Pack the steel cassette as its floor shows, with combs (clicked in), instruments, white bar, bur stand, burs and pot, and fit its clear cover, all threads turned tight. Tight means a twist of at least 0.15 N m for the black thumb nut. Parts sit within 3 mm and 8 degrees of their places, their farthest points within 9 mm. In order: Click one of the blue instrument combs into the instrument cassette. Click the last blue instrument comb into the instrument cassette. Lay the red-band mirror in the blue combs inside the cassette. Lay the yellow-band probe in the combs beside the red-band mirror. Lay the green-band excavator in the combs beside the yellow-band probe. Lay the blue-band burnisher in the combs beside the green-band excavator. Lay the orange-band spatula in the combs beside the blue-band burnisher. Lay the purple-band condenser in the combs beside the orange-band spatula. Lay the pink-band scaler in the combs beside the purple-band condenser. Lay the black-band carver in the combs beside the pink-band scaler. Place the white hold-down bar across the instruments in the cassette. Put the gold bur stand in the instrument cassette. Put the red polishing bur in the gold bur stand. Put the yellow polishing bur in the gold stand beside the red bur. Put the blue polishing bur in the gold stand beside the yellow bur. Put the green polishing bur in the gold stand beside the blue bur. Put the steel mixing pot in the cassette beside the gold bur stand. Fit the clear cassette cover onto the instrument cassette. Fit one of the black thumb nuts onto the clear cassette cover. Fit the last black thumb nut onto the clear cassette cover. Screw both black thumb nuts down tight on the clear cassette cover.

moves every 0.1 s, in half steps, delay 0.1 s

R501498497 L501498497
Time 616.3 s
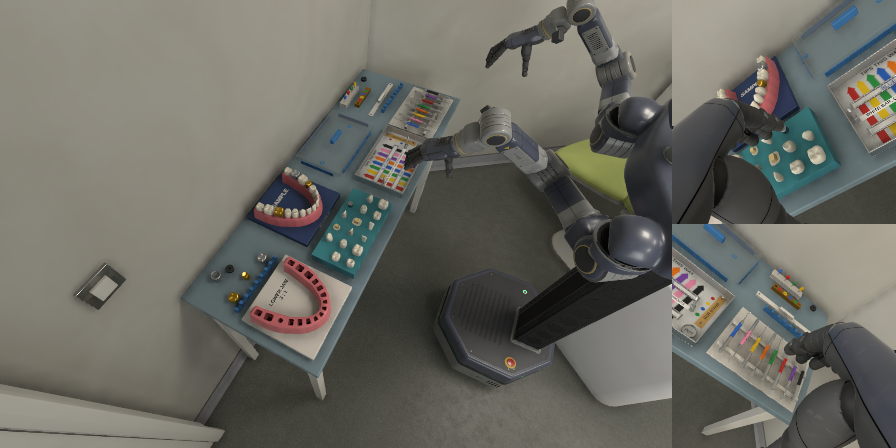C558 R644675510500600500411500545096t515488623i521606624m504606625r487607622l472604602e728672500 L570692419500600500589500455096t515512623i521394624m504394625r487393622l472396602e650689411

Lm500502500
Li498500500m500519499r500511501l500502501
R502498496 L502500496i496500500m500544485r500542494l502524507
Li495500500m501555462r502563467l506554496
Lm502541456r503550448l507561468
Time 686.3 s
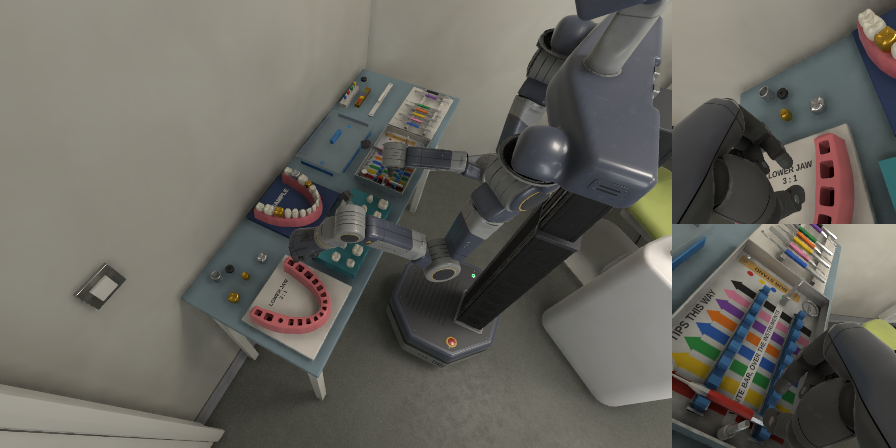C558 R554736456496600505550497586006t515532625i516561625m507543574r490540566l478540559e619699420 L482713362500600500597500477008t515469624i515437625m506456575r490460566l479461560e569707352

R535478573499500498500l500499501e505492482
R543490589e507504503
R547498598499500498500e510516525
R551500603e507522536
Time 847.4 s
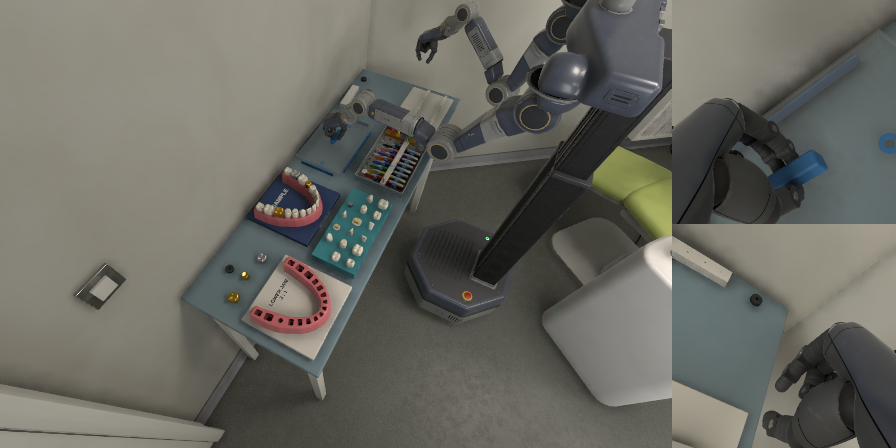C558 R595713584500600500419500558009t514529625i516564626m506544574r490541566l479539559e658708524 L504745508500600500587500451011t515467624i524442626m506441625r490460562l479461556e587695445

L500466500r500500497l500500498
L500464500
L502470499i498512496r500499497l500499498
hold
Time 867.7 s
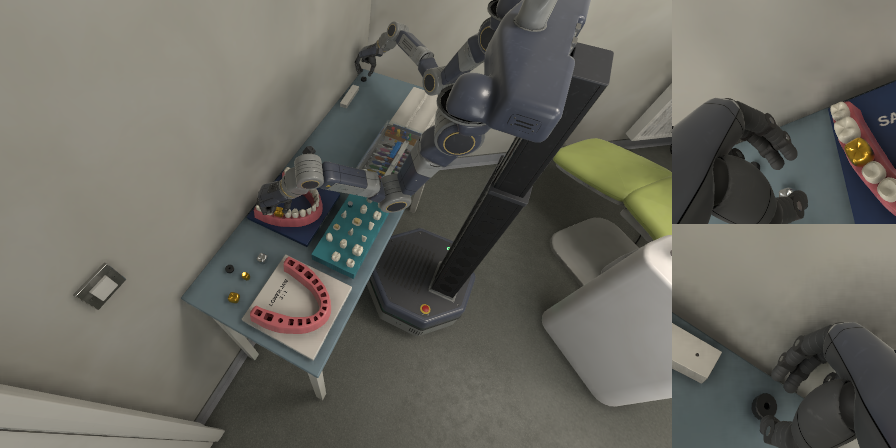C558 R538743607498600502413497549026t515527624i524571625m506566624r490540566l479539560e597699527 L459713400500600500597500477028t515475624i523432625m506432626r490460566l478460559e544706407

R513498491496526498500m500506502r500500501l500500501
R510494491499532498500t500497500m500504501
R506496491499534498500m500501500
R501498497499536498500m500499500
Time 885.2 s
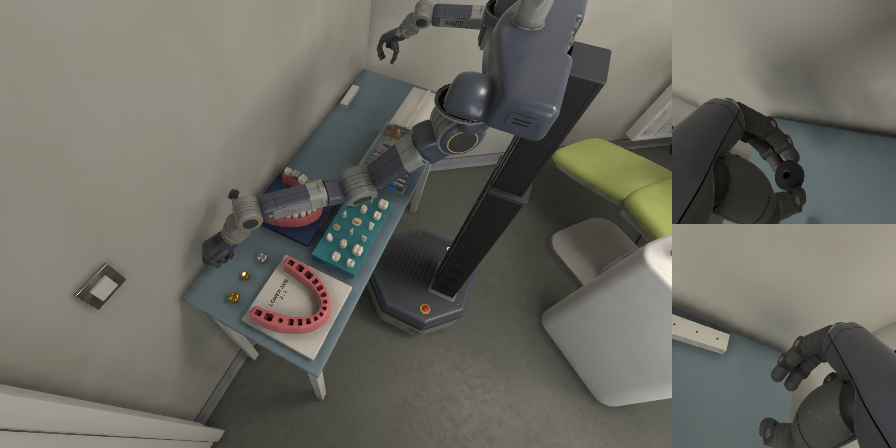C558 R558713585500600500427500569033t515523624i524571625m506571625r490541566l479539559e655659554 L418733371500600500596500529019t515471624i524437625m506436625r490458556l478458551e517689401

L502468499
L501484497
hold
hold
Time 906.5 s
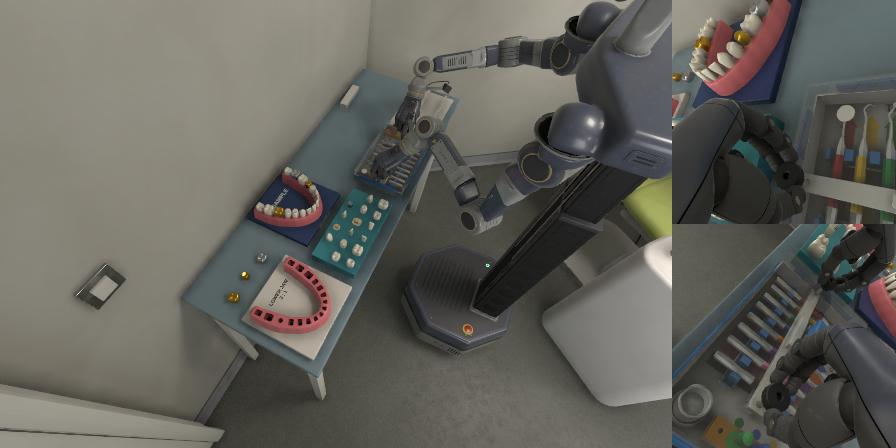C558 R572738501501600500451500413018t514532623i524566625m506564624r491541563l479539557e660675531 L545738452500600499600500503019t516469623i523436624m506435625r490460563l479460558e607710384

R504500495500592500500t503509498i499494498m500496499l501501498e572532478 L502498496501596502500t499489497r500500497l500500498
R502500496500588500500t503511497i499493498m500495499r499500497l500500498e559544465 L501498497501592502500t498488497r500500497l500500498
R502500496500586500500t504513496i499492498m500494498r499500497l500500498 L501500497502590499500t498487496i499506498m500509496r500500497l500499498
R501500494501588502500l500500498 L501500497502592499500t498486496i499507498m500510496l500499498
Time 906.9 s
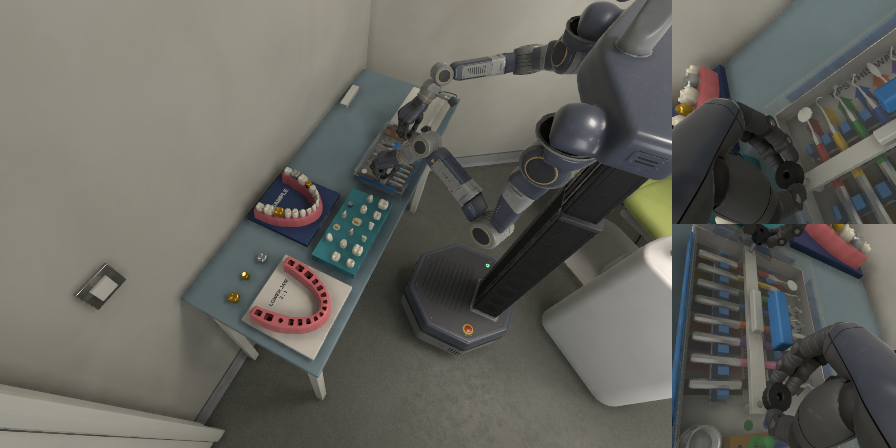C558 R573738501501600499411500455018t514532623i524566625m506564624r490541561l479540555e671681527 L545737452500600499584500446018t517469624i524436625m506436625r490460560l479460555e611711378

R499500496503590501500r500501497l500501498 L499500496502594499500r500499498l500499498
R499498496502596499500l500501498 L498500497500600500500i499506499r500499498l500499498
R498498497500604500500 L499500498501606502500
R498498497501602502500 L499498498503604501500
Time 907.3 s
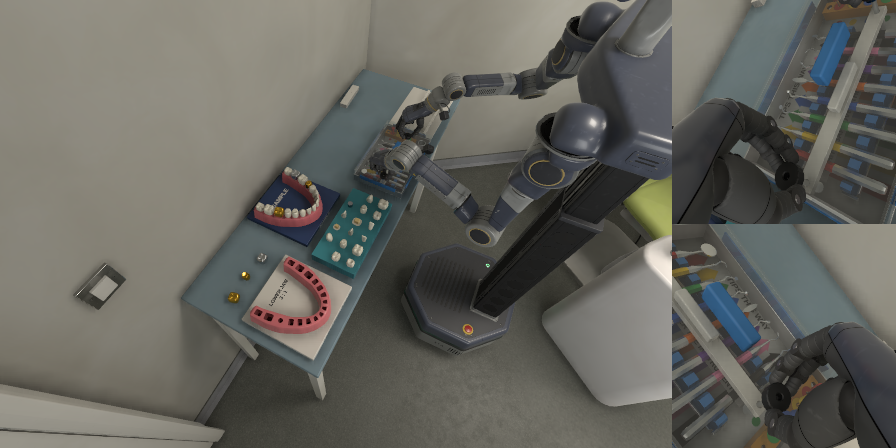C558 R573738501500600499402500521018t514532623i524565625m506564624r490541557l479540552e675696511 L545738452500600499527499404018t516470624i523438624m506436625r490459558l478459553e606711381

R498498497503596501500r500501499l500501499 L499498498502600499500m500508497r499499499l500499499
R499500498502584499500t505515495i499494498e436518459 L497498499500588500500
R499498498502566499500 L497498499500568500500t499487496i500504499r500498499
R499498498503538501500t503509498i499497499m500498499 L500498500500538500500t499493498i500502499m500504498r500499500
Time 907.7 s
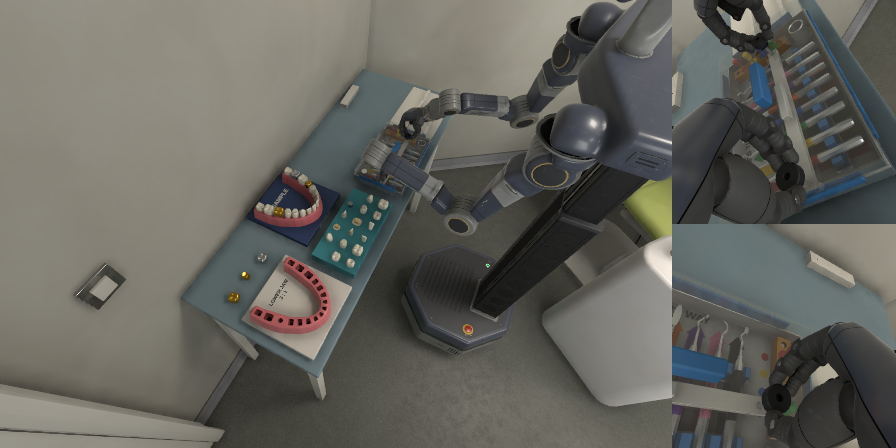C558 R573738500500600499440501580018t514531623i524564625m506563624r490542556l478541551e665706494 L545738452500600500455500410018t516470624i523438625m507436625r490459556l478458551e590706388

R499498498501500502500t500501500i500499500m500499500 L500498500500498500500t500499500i500501500m500501500r500501500
R500498500500462500500t500499500i500501500m500501500e531502499 L500500500500460500500t499501500i499499500m500499500
R500498500500430500500t500498500i500503500m500503500e554496509 L502500499498426501500t499502500i499498500m500498500
R502500499500410500500t500497500i500504500m500504500e561482536 L502500499498406501500t499503500i499496500m500497500
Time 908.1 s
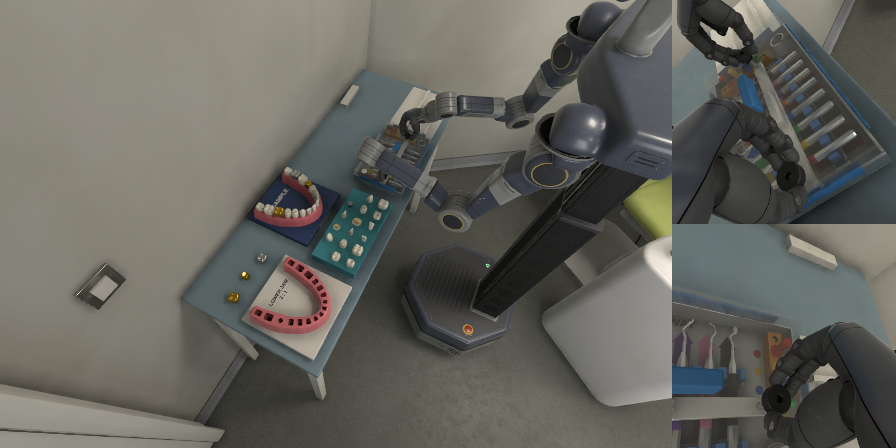C558 R573738501500600500442500582020t514529624i524565625m506563624r490542556l478541551e664707493 L545737452500600501453501412021t516471624i524437625m507435626r490459556l478458551e590705388

R502500499501400502500 L502500499500396500500t500504500m500497500
R503500501501398502500i500501500 L502500499500394500500t500503500i500497500
R503500501500402500500r500499501l500499501 L503500501500398500500m499498500r500500502l500501501
R503498501497408499500t501499500m500501500r500499504l500500502 L503498501498404501500r500501506l501502505
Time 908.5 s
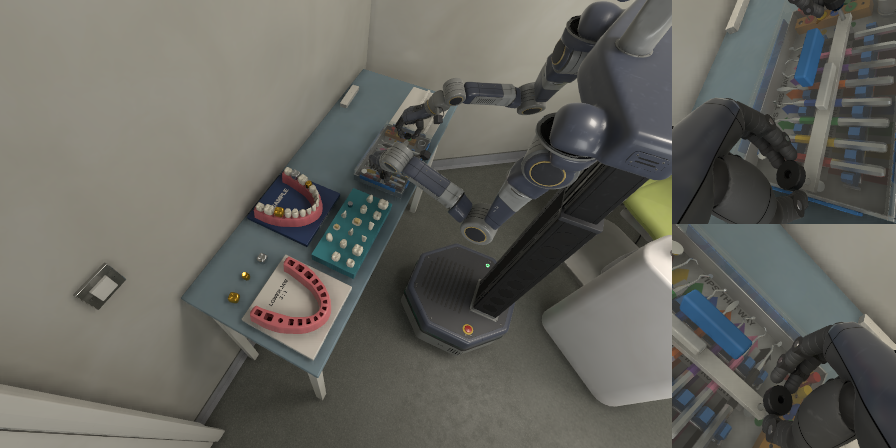C558 R573738500500600500403500523027t514526624i524569625m506567624r490542556l478541551e675699507 L545738451500600500527500404028t516475624i523433625m507431626r490459556l478458551e606710381

R500498500497410499500t501498500i500501500m500502500l500499503 L503498501498408501500i501499500l500501503
R498498501500410500500m500502500 L502500499501408502500l501502505
R498496501500410500500t501504501i500496501m500497501r500499507l501498507 L502502499500404500500t499496500i501504500m500506499r500500505l501502505
R499496498498404501500t501504500i500496500m500497501 L501500497500398500500i500504500l501501504
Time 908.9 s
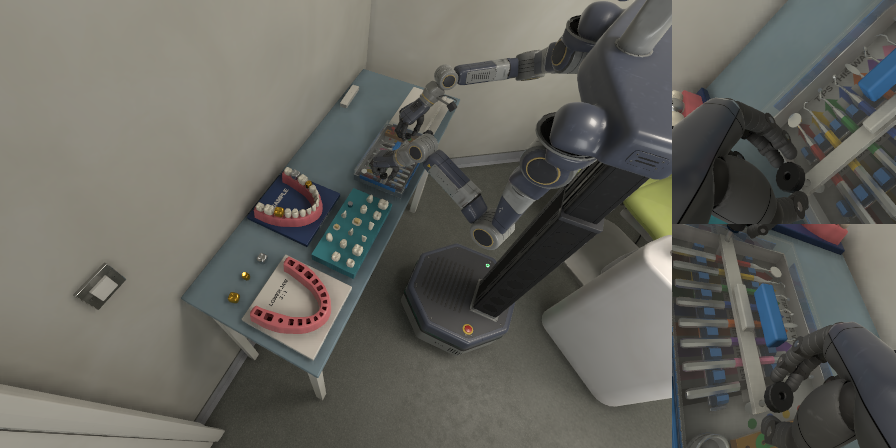C558 R573738501501600500411501455030t514525624i524569625m506569624r490541560l478540554e671682526 L545737452500600500583500444030t516476624i524431625m506430626r490460562l478460555e611711377

R498496497498406501500t500504500i500501500m500496501 L499498498501402502500t500496500i500504500m500505500
R499496496498424501500t500501500i500497500m500500499l500500501 L502498499498422501500t501500500i499500500m500501500
R501496494498452501500t500506499i499495499m500498499r500500499l500500499 L502496499498452501500t501495499i499502500m500502499r500500499l500500499
R502498496500494500500t501511497i499492498m500496498r500500497l501500497 L503498498500492500500t501488497i499504499m500504498r500500497l500500497
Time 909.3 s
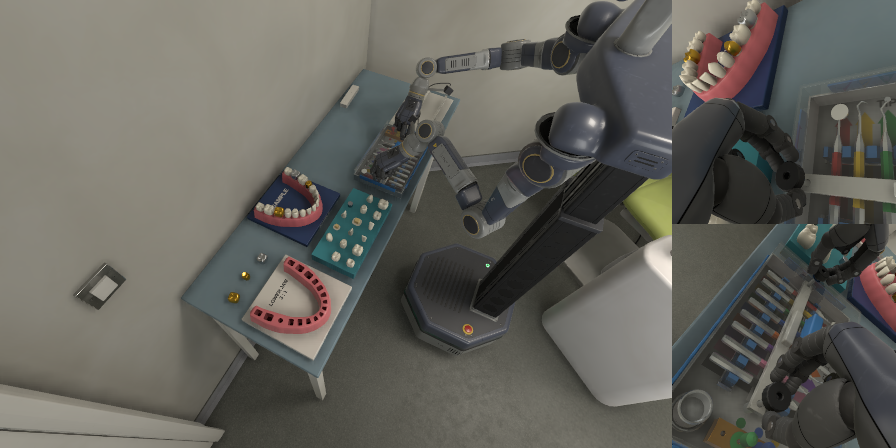C558 R572738501501600500456500410023t515529624i524569626m506566625r490540566l479539560e656676530 L545738452500600500600500510023t515473624i524435625m506435625r490460566l479461559e606710387

R503498498500532500500t501512496i499493498m500495498e528504503 L502500496502534499500t501488497i500505499m500505498
R503498498501568502500t501510497r500500497l501501497 L502500496501572497500i500505498m500506498r500500497l501500497
R503498498502592499500m500494499r500500497l501500497 L502498496499594498500r500500497l501499498
R502498496502594499500t502511497i499493498m500493498r500500497 L501498497500598500500t500489497i499506498m500507498l501499498
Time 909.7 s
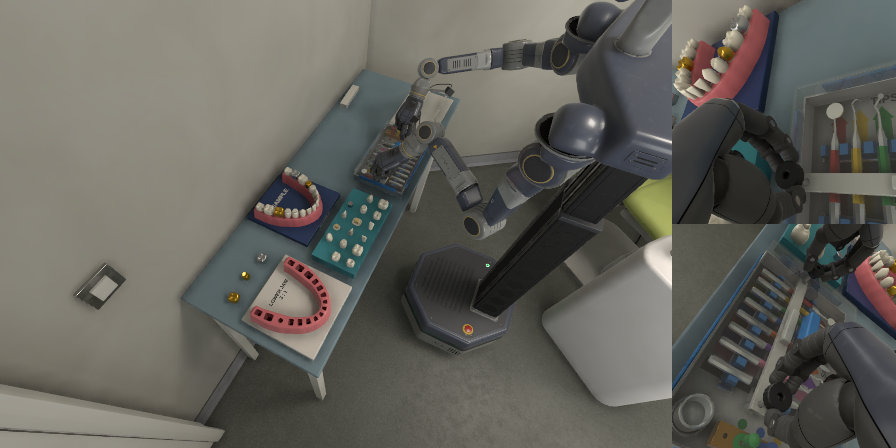C558 R573738501500600500440500420019t514531623i524566625m506566624r490540563l479539557e662677530 L545738452501600500599499489020t516470624i524436625m506435625r490460563l479461556e608711383

R502498496501588502500t503512497i499492498r500500497l500500498 L501500497503592501500t500487496i499507498m500508497r500500497l500500498
R502500496501588502500t503514496i499492498m500492497r500500497l500500498 L501498497503590501500t500485496i499508498l500500498
R501500497500588500500 L501498497501592502500r500499497l500500498
R499498496500592500500r500501498l500501498 L501500497500596500500l500499498
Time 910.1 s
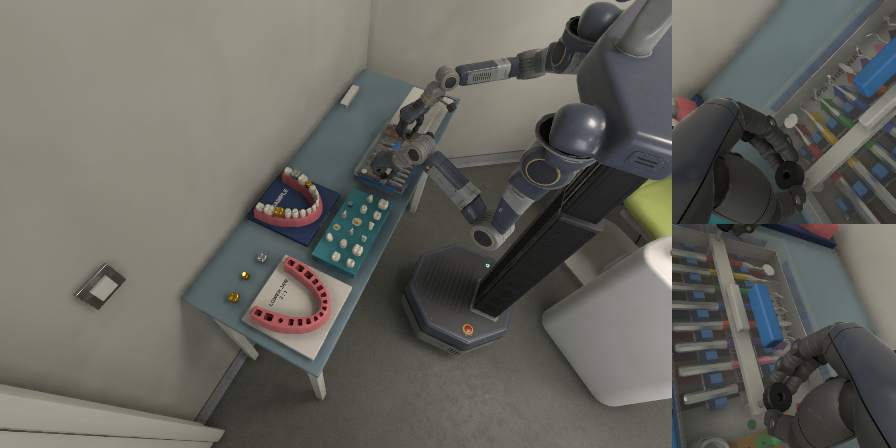C558 R573738501500600500403500476019t514531624i524565625m506565625r491540559l479539554e674684524 L545738452500600499569499427019t516470624i524436625m506436625r490460559l479460554e611711377

R498498497501600502500 L499500498502604499500
R499498498501604502500 L499498498502608499500r500499499l500499499
R499498498502604499500t504515495r499501499l500501499e447558403 L499498498503606501500
R499498498502598499500e431528445 L500498500502600499500
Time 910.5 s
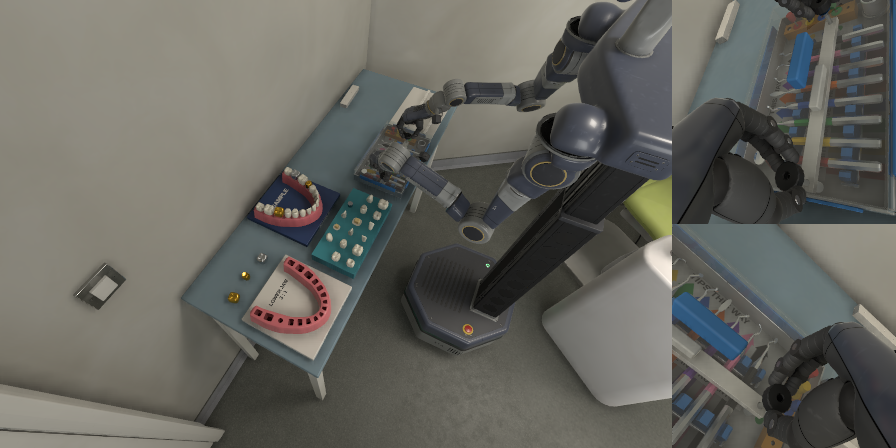C558 R573738501499600499412500547019t514531624i524564625m506564624r491541557l479540552e673702503 L545738452500600499499499400019t516470624i524437625m507436625r490459557l479459552e600710383

R499498498503578501500 L500498500500582500500i499506498r499499499l500499499
R500498500503556501500t503512497i499495499m500495499r500501499l500501500 L500498500500558500500t500488497i499505499m499506498
R502498499502530499500t501504499i500499500m500499500r501500500l501500500 L500498500500532500500t500496499i500502500m500502500r500499500l501500500
Rt500499500i500501500m500501500l500499500 Lt500501500i500499500m500499500r501501501l500501501
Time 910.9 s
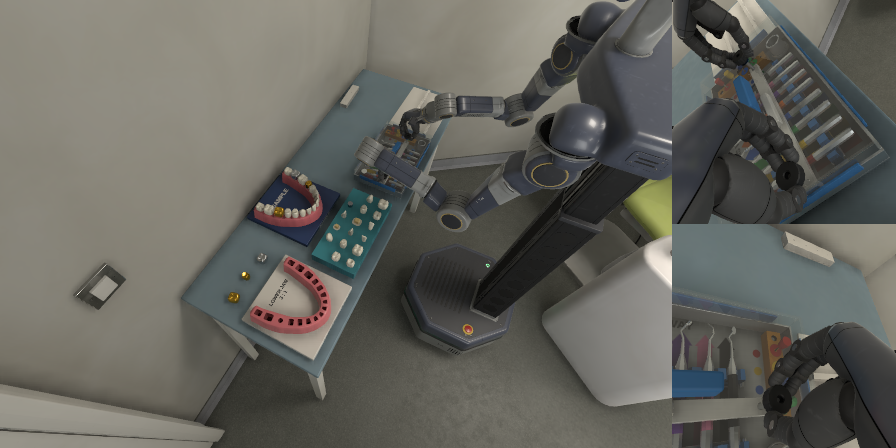C558 R573738500499600500453500588019t514530624i524563625m506564624r490541557l478541551e661706495 L545738451500600500442500419019t516470624i524437625m506436625r490458556l478458551e586704389

R500498500500502500500t500498500i500502500m500502500r500499501l500499500 L503498501t499502500i500499500m500498500
Rt501497500i500504500m500503500 Lt499503500i500497500m500497500
R502498499m500503500 Lt499503500m500496500
Rt501498500 L502500499m500498500
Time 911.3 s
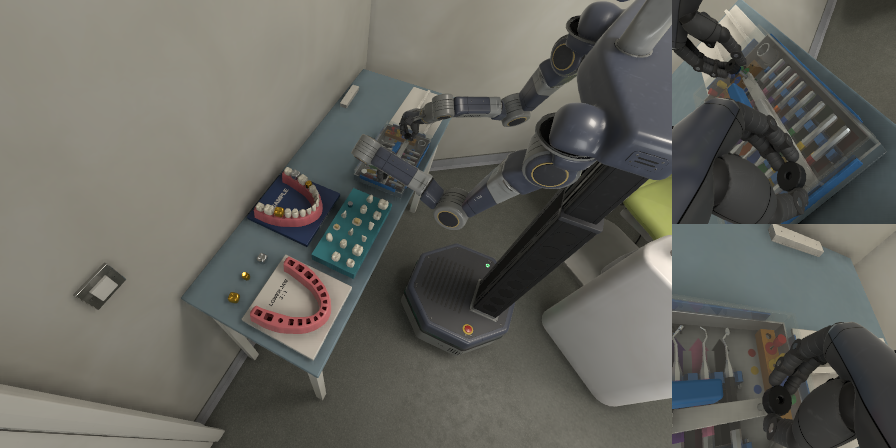C558 R572738500500600500457500590024t513527624i524566625m506567625r491541557l478541551e659706495 L545737452500600500438500422024t516473624i524434625m506434625r491459557l478459552e585703390

Rt500498500i500501500r500500502l501499502 Lt499502500i500499500m500499500r500500502l500500502
Rt500498500i499501500m500501500r500501505l501499505 Li500498500m500499500r500502503l501502503
Rt501499500r500500505 Lr499501506l501502505
Ll501501504
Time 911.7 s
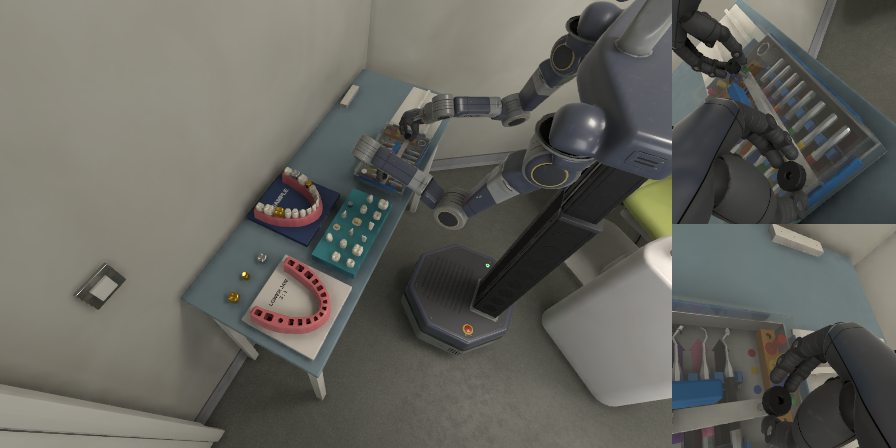C558 R572738500500600500457500590029t514525624i524569625m506569625r490541559l479540553e659706495 L545738452500600500438500422029t515476624i524432625m506431625r491460559l478460554e585703390

Rt501499500i500501500r500500502l500500502 Ll500500503
Rr500500502 Lr500500502l500500502
Rm500501500l500500502 Lr500500502l500500502
Rr499500502l500500502
R502498499500498500500 L502498499500498500500
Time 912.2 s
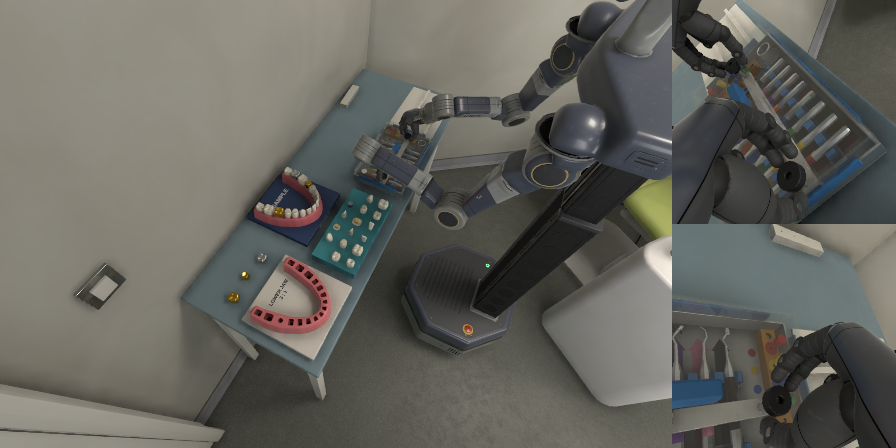C558 R572738500500600500457500590031t515524624i524570625m506570625r490541564l479539558e659706495 L545738452500600500438500422030t515476624i524431625m506430625r490460565l478461559e585703390

R502498499500484500500r500500502l500500501e513498508 L502498499500484500500
R502500499500466500500 L502500499500464500500
R504500499500440500500e549496512 L503500498501438502500
R504498499501418502500 L504498499501414502500r500500501
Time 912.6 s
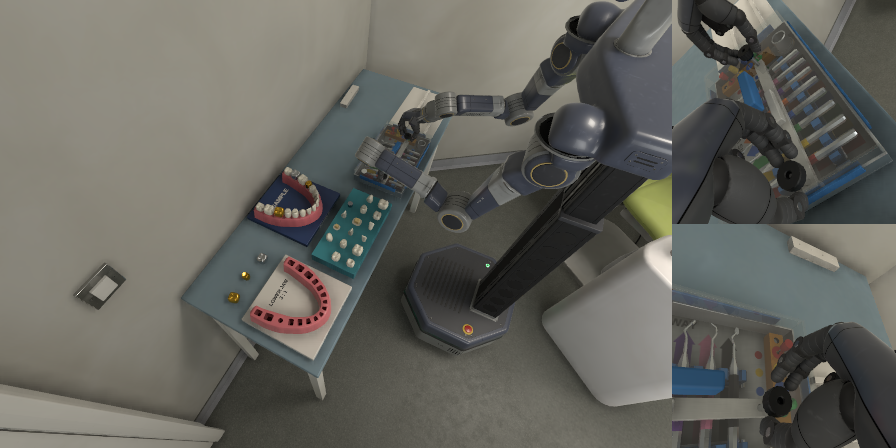C558 R572738500500600500441500581031t515524624i524570625m506570625r490541566l478539559e662706495 L545738452500600500455500411030t515476624i524431625m506430625r490460565l478461559e588705389

R503496501501404502500e559462569 L504498499498400501500
R502498499500396500500 L503500498498394501500
R503500501499400498500 L502500499500396500500
R503500501498408501500 L501498502500404500500
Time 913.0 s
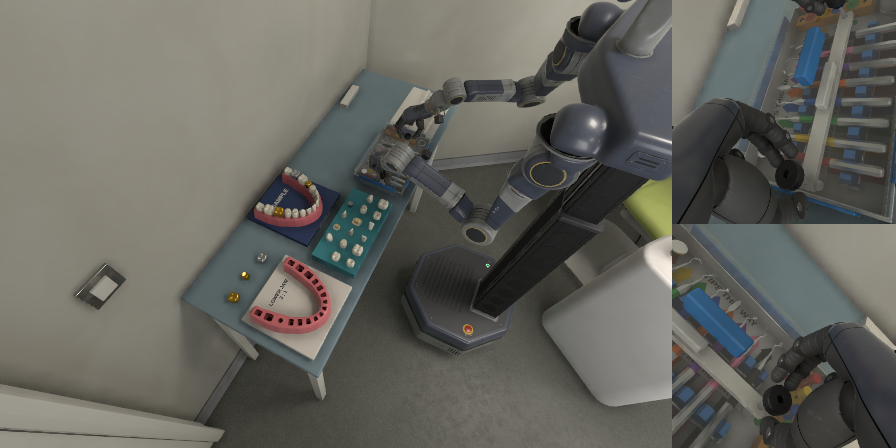C558 R573738501500600501402500520031t515524624i524570625m506570625r490541566l478539559e674698509 L545738451500600499528499404030t515476624i524431625m506430625r490460566l478461559e605710381

R500498500498414501500 L500498500500410500500
R500498500500416500500 L502500499501414502500
R497496499500418500500i500499500 L502500499501414502500t500499500i500501500m500501500
R497496499498416501500t500504500i500495500m500496500 L502500499500410500500t500495500i500505500m500505500
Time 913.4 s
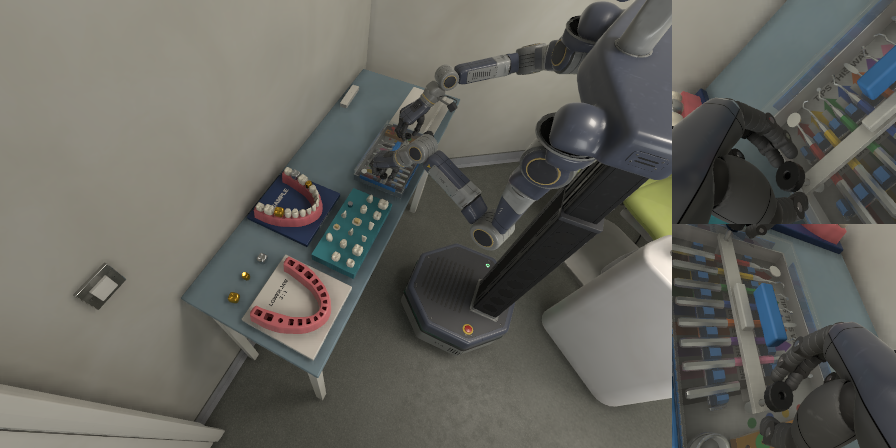C558 R573738501501600501410501457031t515524624i524570625m506570625r490541566l478539559e672679528 L545738452500600500582500443030t515476624i524431625m506430625r490460566l478461559e611711377

R497496499498410501500 L501500497500406500500
R498496497498412501500i500495500m500496500 L499498498500410500500t500495500i500505500m500505500
R499496496498430501500t500503500i500500499m500496500 L499498498500428500500t500498499i499501499m500502499r500500499
R502498496500460500500i500501499 L502498499500458500500t501493498i499503499m500503498r500499498l501500498
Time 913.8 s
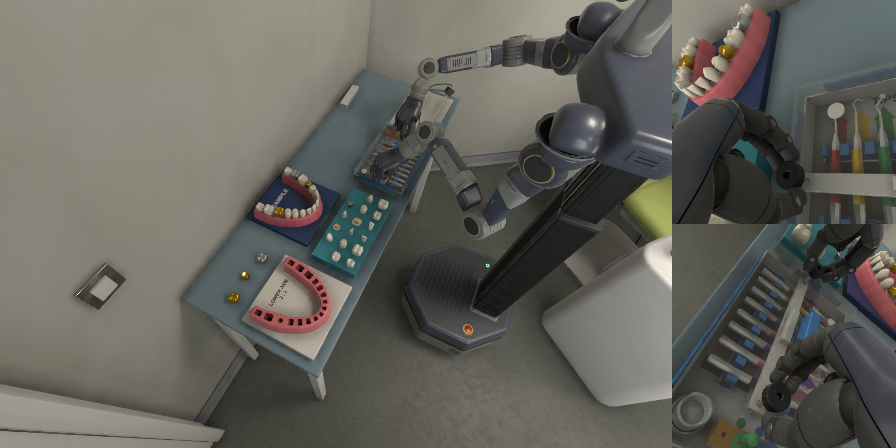C558 R572738501500600500453500412024t515527624i524567626m506566625r490541566l478539559e659674532 L545738452500600500600500506022t515472625i524435626m506435626r490460566l478461559e607710384

R503498498500498500500t500501500i500496499m500499500r500500499 L503498498500498500500t502489497i499503499m500503498r500500497
R503498498500534500500t500506498i499493499m500498498r500500498l501500499e530502501 L502498496500536500500r500500497l501500497
R505500497502568499500t501512497i499490499m500495498r500500497l501500497 L502498496500570500500t502489498i499505499m500505499r500500497
R503500498502588499500t501513496i498490498m500493497r500500497 L501498497500588500500i499506499r500500497l501500498
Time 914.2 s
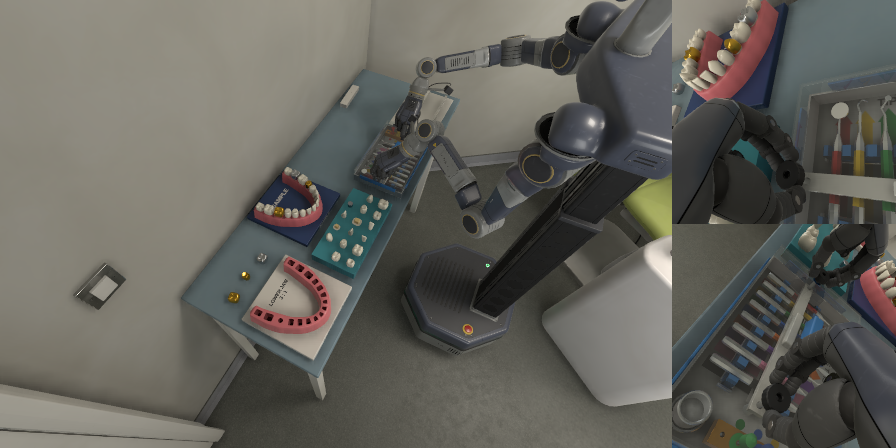C558 R573738501500600500447500415020t515530623i524566625m506565625r490541565l479539559e657674532 L545738452501600499600499498020t516470624i524435625m507435625r490460563l479461557e606710385

R503500498500590500500t503513496i499490497m499492497r500500497l501500497e566532480 L501498497500590500500t500490497i499507498r500500497l500500498
R502500499501586502500r500500497e555544467 L501498497503588501500t500488496i499508498m499506498r500500497l500500498
R501500497501586502500i499490497r500500497l500500498 L502498499503588501500t500487496i499509498l500500498
R501498497501590502500m500493498r500500497l500500498 L502500499500590500500t500485496i499509498m500507498r500499497l500499498
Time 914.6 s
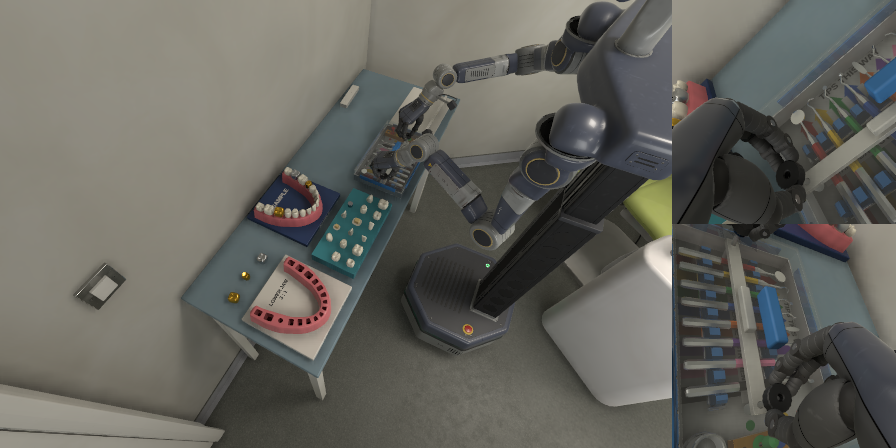C558 R573738501500600500406500466018t514531623i525565625m506564624r490540561l479539555e671680528 L545738452501600500577500436019t516469624i524435625m506436625r490460560l479461554e611711377

R501498497500592500500t504513496l500500498 L502498499500594500500l500499498
R499498498500600500500r500501497l500501498 L501498497500602500500
R499498498503606501500 L502500499500608500500t500488496i499507498m500505498r500499499l500499499
R501498497503602501500 L502500499502604499500t500491497i499505498m500504498l500499499
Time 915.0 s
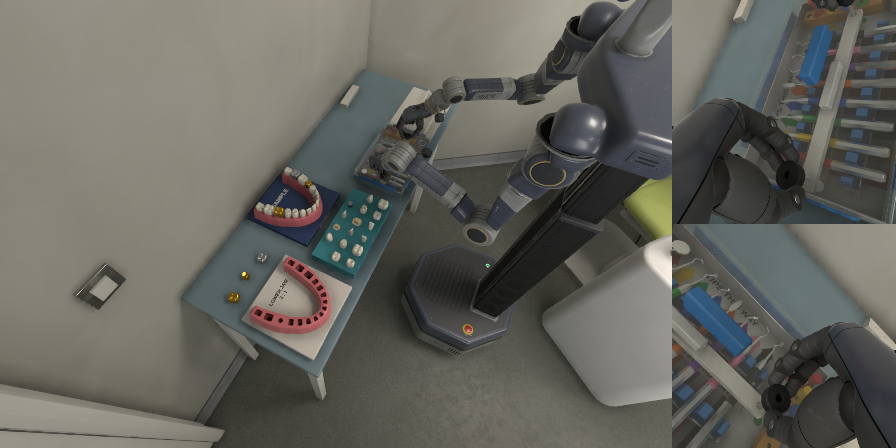C558 R573738501500600499407500537018t515530623i525564625m506562624r491541558l479540553e674697511 L545738452500600499514499401019t515470624i524436626m506436625r490459557l479460552e605710381

R501498497502594499500t503515496i498492498m500496499r499501499l500501499e435536433 L502498499502598499500t500493498i499504499m500503499r499499499e426476540
R501498497502580499500 L502498499503584501500t500493498m500502499r499498499
R501498497503564501500 L502498499500564500500t501491498i499505499m500504499
R501498497501530502500t502507498i499497499m500498499 L502498499500530500500t500495499i500502499m500502499r501500500
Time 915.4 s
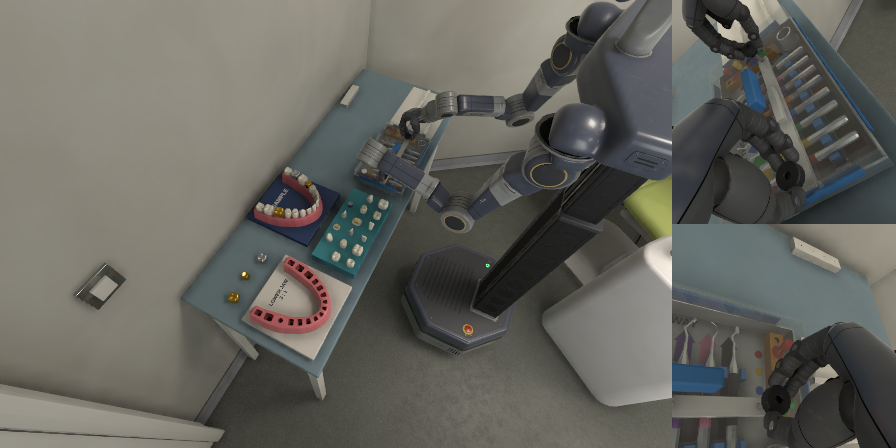C558 R573738501500600500449500586018t514530624i524563625m506562625r490542557l478541551e663706495 L545738452500600500448500414020t515471624i524436626m506436625r490458556l478459551e590706388

R500498500500490500500t501500500i501500500m500500499r501500500 L502498499500490500500t500499500i500500499m500499500
R502498499500452500500t501498500i501502500m500502500e538500506 L504498499500452500500t500501500i500498500m500498500
R502498499500422500500t500498500i500503500m500503500l500499501 L504498499498422501500t500503500i500497500m500497500r500501500
R502498499500406500500t500497500i500504500m500504500e562476545 L504500499498404501500t501503500i500496501m500496500
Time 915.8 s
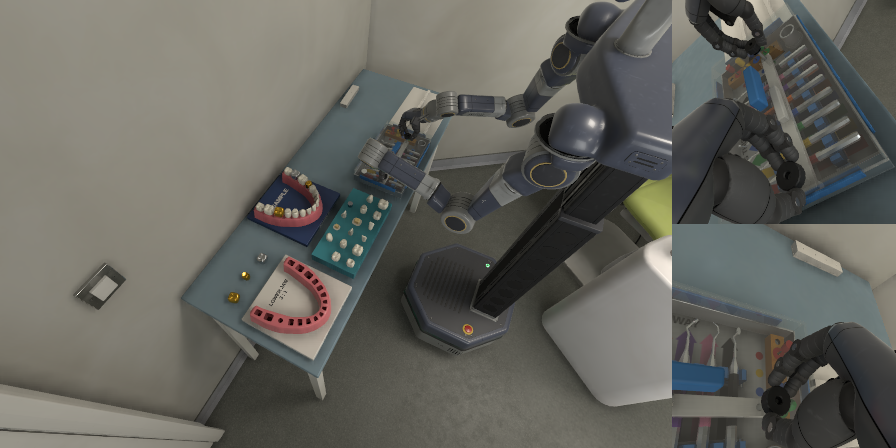C558 R573738501500600500436500577022t515527624i525565625m506564624r491542557l478541551e663706494 L545738452500600500463500407023t514472624i524434625m506434625r491458556l478459551e591706388

R502500499500398500500 L502500499501394502500t500503500i500497500
R503502501500396500500 L502500499501392502500i500498500r500502502l500501501
R503500501500400500500i500501500m500502500r499499502l500500502 L500498500501398502500r500501506l500502505
R502498499498406501500i499501500m500502501r499498506l501498503 L500498500499406503500t500501500l500501504
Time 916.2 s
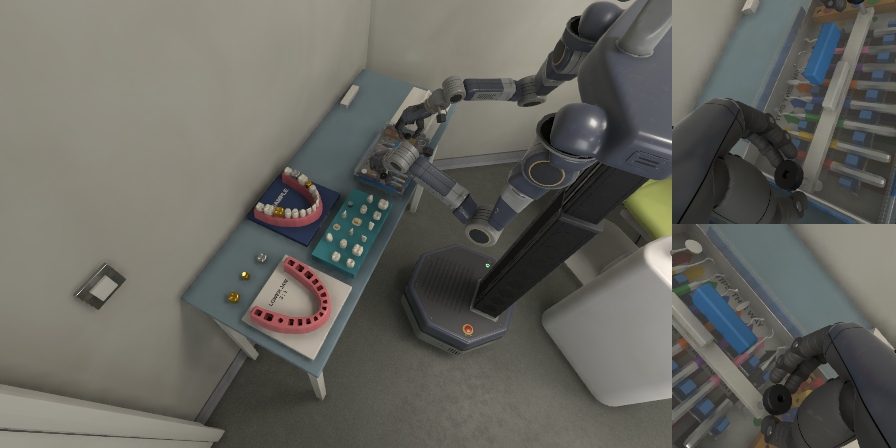C558 R573738501500600501401500512028t514525624i525568625m506567624r491542557l478540552e675697509 L545738451500600499540499408030t515475624i524431625m506430625r491460558l478459552e607711380

R500498500497410499500i499501500m500502501l501499505 L502498499500408500500r499500504
R498496501498414501500r500500504 L502498499500410500500l500500502
R497496499498412501500t501504500i500495500m500495500r500500504l500500504 L502500499500410500500t500495500i500505500m500505500r500500504l501501504
R497496499500408500500 L500500500500406500500
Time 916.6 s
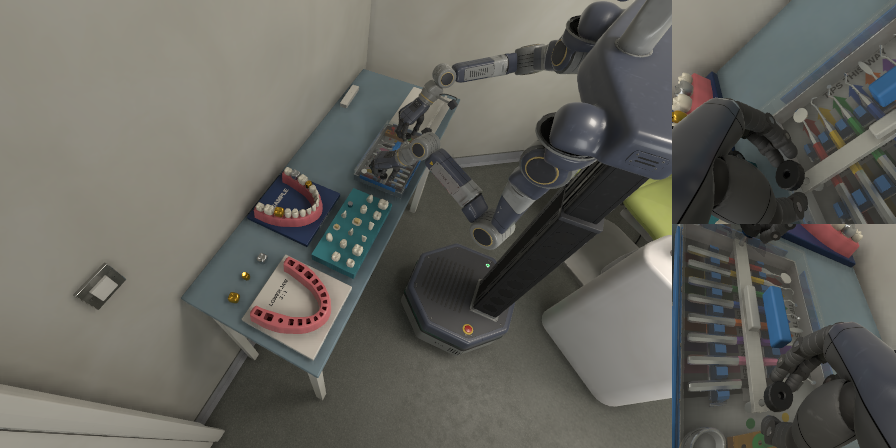C558 R573738501500600500415501447029t514525624i524569625m506569625r490540563l479539557e671680528 L546738452501600499589499454030t515476624i524430625m506431625r490460563l478460556e611711378

R498496497498410501500i500499500 L500498500499408503500t500495500i500505500m500505500
R499496496498426501500t500503501i499501500m500501500 L501498497499424503500t500498499i499501499m500501499
R502496496498450501500t500502500i499496499m500498499 L503498498500448500500t501493498i499502499m500503498r500499498l500499499
R504496495500488500500t501507498i499492498m500495498r500501498l501501498e485494503 L503498498500488500500t502487496i499505498m499506497r500500497l500500497
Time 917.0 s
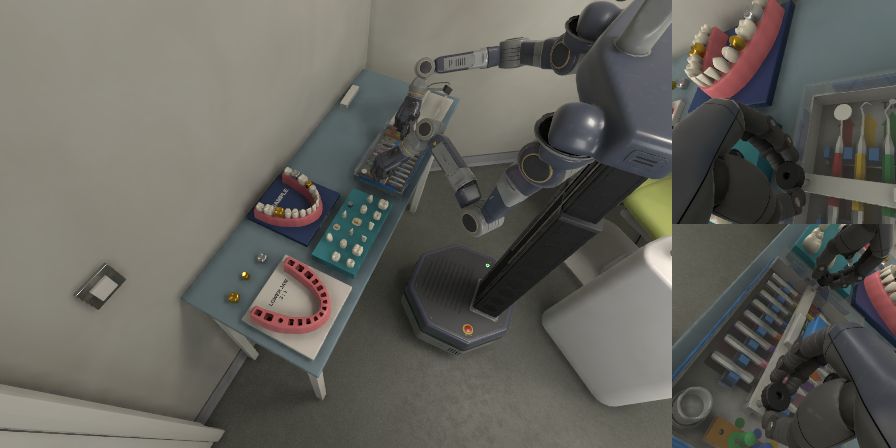C558 R572738501500600500459500409023t515529624i524568626m506566626r490540566l478539560e657675531 L545738452500600500599500514022t514471624i524435625m507434625r490460566l479461559e606710386

R502498496500528500500r500500497 L502498496500530500500t502486496i499507498m499508497l501500497
R503498498503564501500t500505498i500496499m500496498r500500497l501501497 L502498496502568499500t502486496i499508498m499509497r500500497l501499497
R503498498503588501500t501508498i499496499m500495498r500500497 L501498497502590499500t500487496r500500497l501499498
R503498498500594500500t501510498i499495499m500494498r500500497l500500498e570534475 L501498497500594500500l500500498
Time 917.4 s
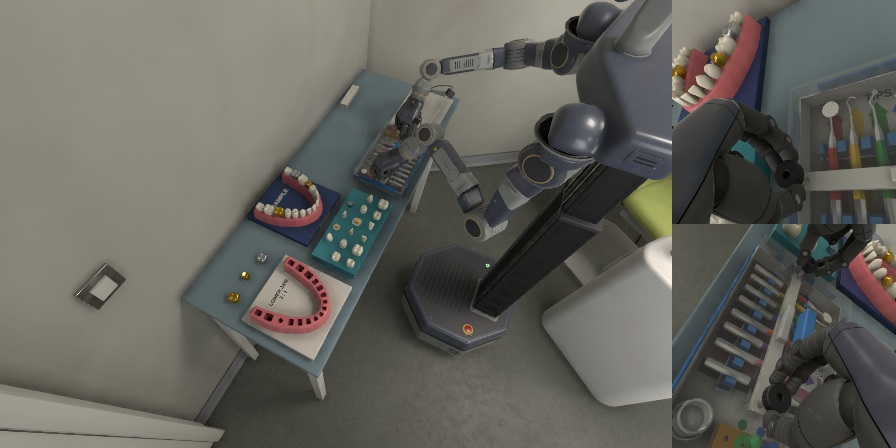C558 R573738501500600500435500424020t515530624i524565625m506565625r490540563l479540557e661676531 L545738452501600500599499483019t516469624i523436625m506435625r491460562l479460556e608711383

R503498498500592500500t502511497i499494499r500500497l500500498 L501498497500592500500r499500497l500500498
R501498497500590500500t503512496i499493498m500492497r500500497l500500498e541552453 L501498497502592499500t499487496l500500498
R499498496501590502500t503513496i499492498l500501498 L501498497503592501500
R499498496501592502500t502515496i499491498m500490497r500501497l500501498 L501498497503594501500r500499498l500499498
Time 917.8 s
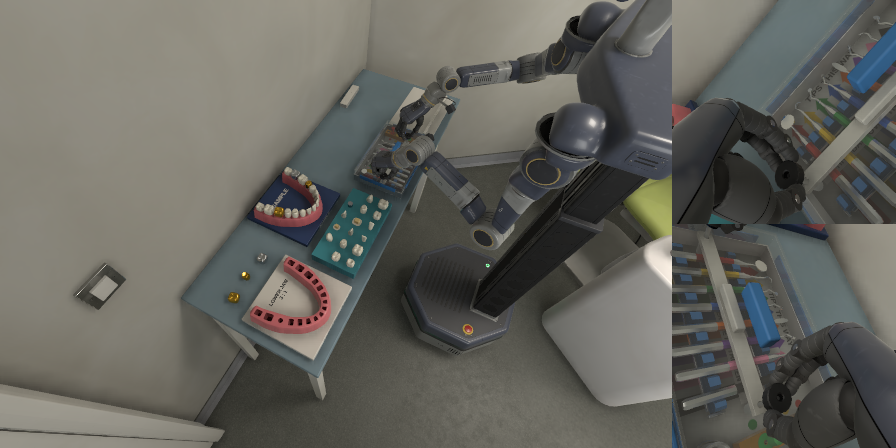C558 R573738501501600500402500483019t515530624i524565625m506565625r490540559l479540554e674685523 L545738452501600499565499424018t516469624i523436625m505435625r490460559l479460553e611711377

R501498497501596502500l500501498 L501498497500598500500
R499498498502602499500l500501498 L500498500500604500500
R499498498502600499500t503514496i499493498m499492497r500501499 L500498500502602499500t499486496r500499499l500499499
R501498497502596499500t503513496i499495498m499494497e437532436 L500498500503596501500
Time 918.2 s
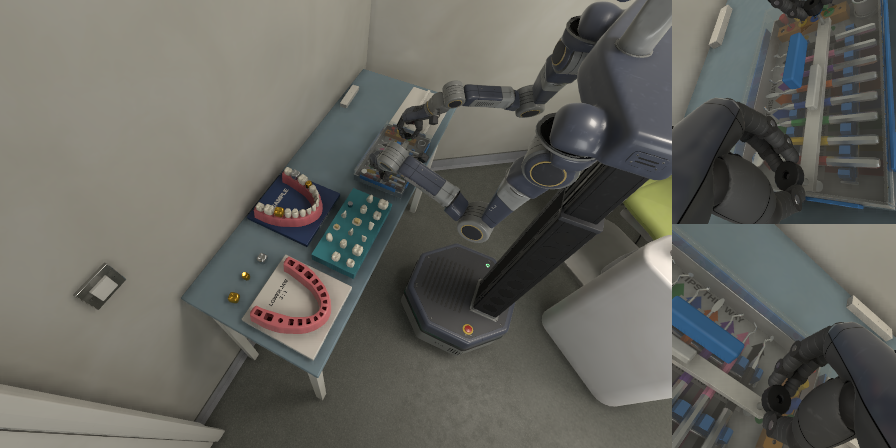C558 R573738501500600499415501553019t514529624i524563625m507563625r490541557l478542552e673702502 L545738452500600499495499400018t515469624i523437625m505435625r490459557l479459552e602710383

R502498499503584501500t503511497i499497499m500495498r499501499 L500498500503584501500
R501498497503566501500t503509498m500496499r499501499 L500496500500566500500m501507498r500499499
R501498497501542502500t502505499i500499500m500498499r500501500 L502496499500544500500t499493498i500503499m500503499
R502498499500518500500t500501500i500499500m500499500r501500500 Lt500501500i500501500m499500500r500501500
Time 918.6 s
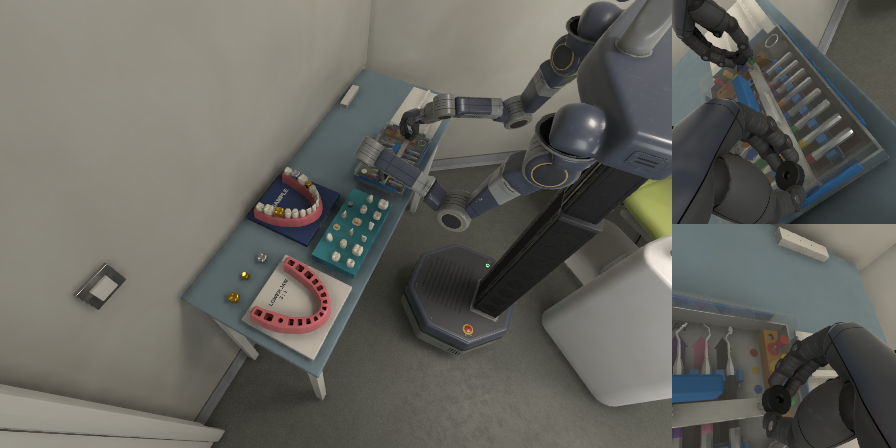C558 R573738500500600500456500590020t514529624i524563625m506564625r490542556l478542551e660707493 L545738451500600500442500419019t515469624i524437625m506435625r490458556l478458551e588704389

Rt500499500i500501500m500501500 Lt500502500i500499500m499499500r500501501
Rt500498500i500503500m500503500 L503498501t500503500i500497500m500497500
Rt500497500i500504500m500504500 Lt500503500i500496500m500497500
Rt500496500i500504500m500504500 Li500497500
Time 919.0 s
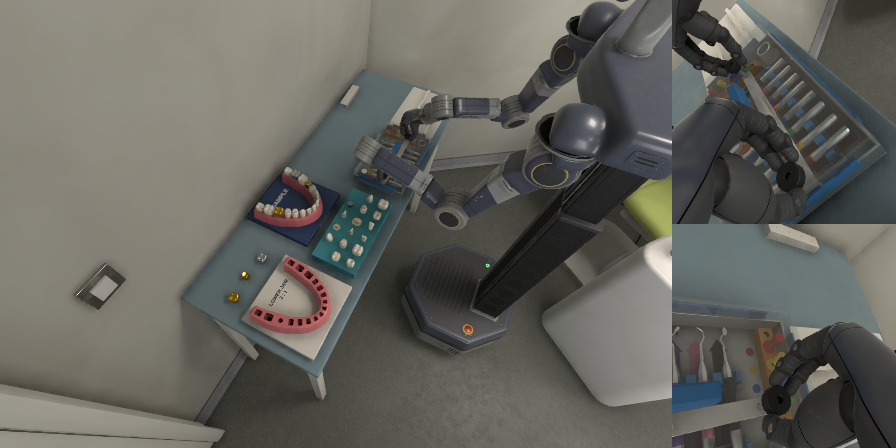C558 R573738500500600500460500592024t514527624i524566625m506566625r491542556l478542551e658706493 L545738452500600500439500421024t515473624i524434625m505433625r490459557l478458551e586703390

Rt501498500i500503500r499499502l500499501 Lt500502500r500500501l500501501
Rt501499500r499498506l500500503 Lt500502500i500499500m501499500r500501504
R502498499m500501500l500499504 Li500498500r500501503l500502505
Rl501497504 Lm501499500r499499505l500501504
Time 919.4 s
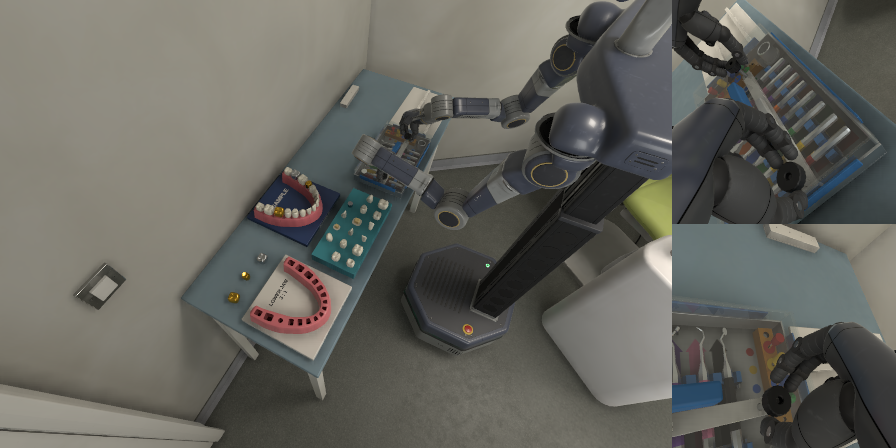C558 R573738501500600500460500592030t514524624i524569625m506569626r490540560l478541553e658706493 L545738452500600500439500421029t515475624i524432625m505431625r490460559l478459552e586703390

Rr500500502l501498505 Lr500500505l501502504
Rr500500502 Ll501501503
Rr500500502 Lr500501503
Rr500500502l500500501 Ll500500502
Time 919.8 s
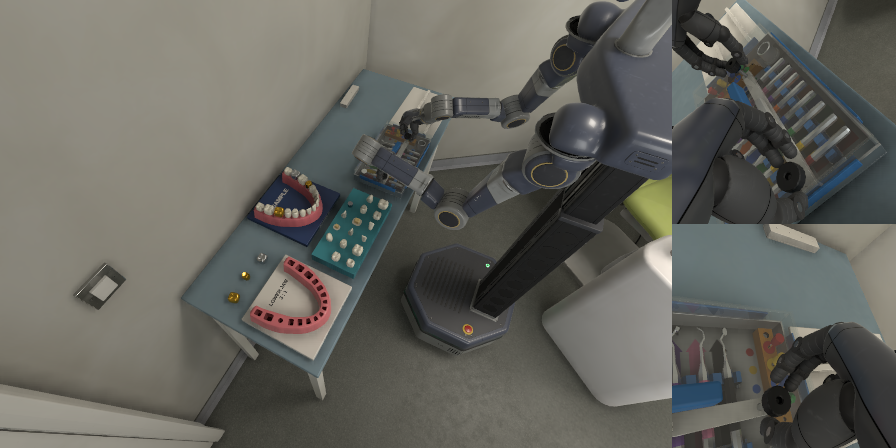C558 R572738501500600500460500592031t515524624i524569625m506570626r490540564l479539559e658706493 L545738452500600500439500421030t515476624i524430625m506430625r490460565l479461558e586703390

Rr500500502l500500501
R502500499500492500500 L502498499500492500500l500500501
R502500499500476500500e520502501 L502498499500476500500
R502498499500454500500 L502498499500452500500
R504498499500430500500e559500501 L503500498500426500500
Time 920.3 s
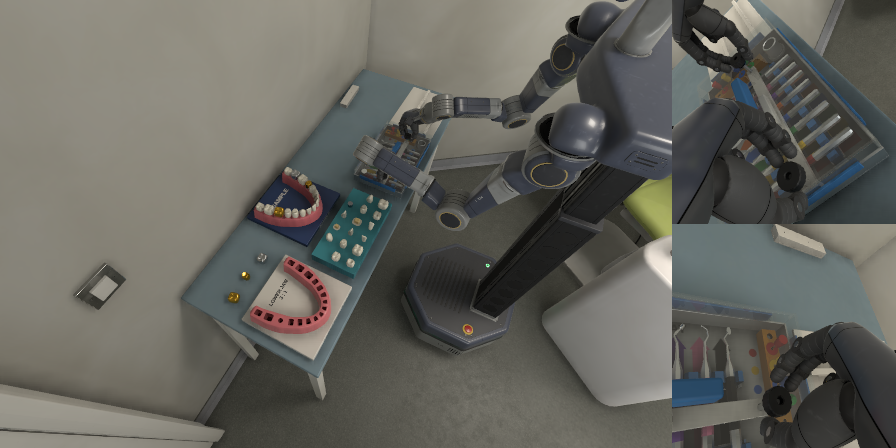C558 R572738501500600500453500588031t515524624i524569625m506570626r490540566l478539560e660706493 L545738452500600500445500416030t515476624i524430625m506430625r490460566l478461559e587704389

R504498499499414503500e562486528 L503500498498408501500
R502498499499404503500 L504498499498398501500
R503498501500400500500 L503498501500394500500
R503500501500402500500 L500500500501398502500
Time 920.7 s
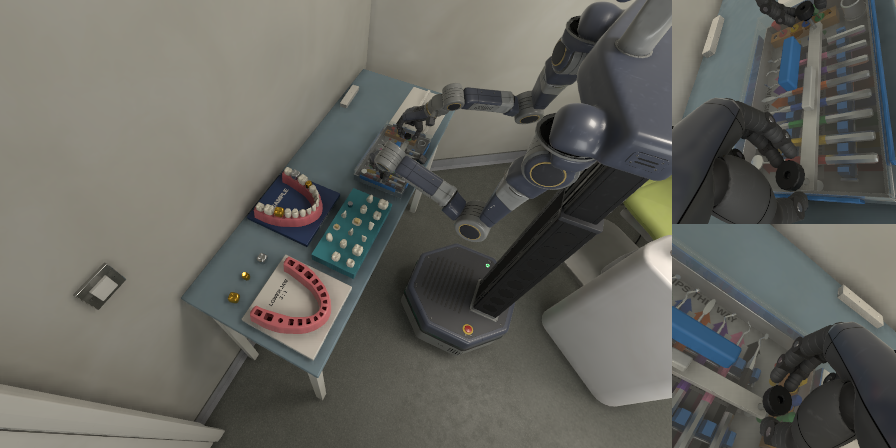C558 R573738500500600500410500544031t515524624i524569625m506570626r490540566l478539560e673704499 L545738451500600499508499400030t515476624i524430625m506430625r490460566l478461559e603710382

R501500502498406501500 L502500499501402502500
R501498502497410499500 L503498501500404500500
R498496501500412500500 L503498501500408500500
R497496499500412500500t500505500i500495500m500494500 L502500499500408500500t500496500i500504500m500505500
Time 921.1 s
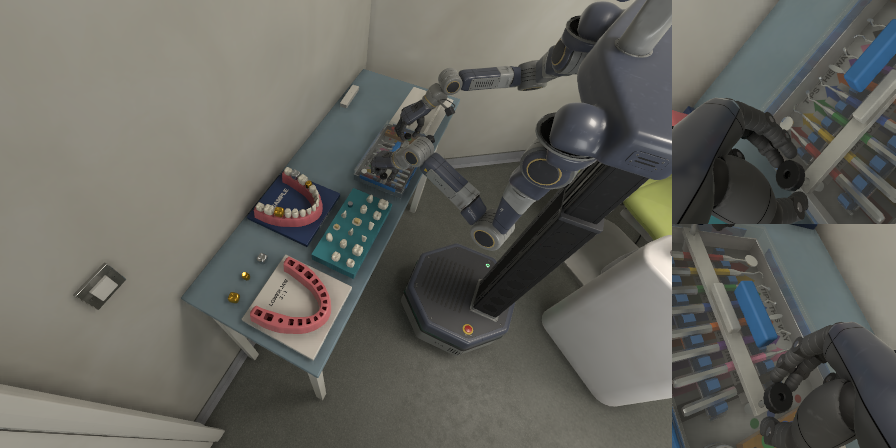C558 R573738501501600500403501474031t515524624i524569625m506570626r490540566l478539560e674687522 L545738452500600500574499433030t515476624i524430625m506430625r490460566l478461559e612711377

R497496499498408501500 L499500498500402500500
R499496498498404501500t500505500i500495500 L499498498500398500500i500504500m500505500
R498496497498420501500t500502499i499498499m500499499 L500498500498414501500t500497500i500503500
R501496497498444501500t501506498i499496498m500497498r500500499l501500498 L502498499498440501500i499500500m500502499
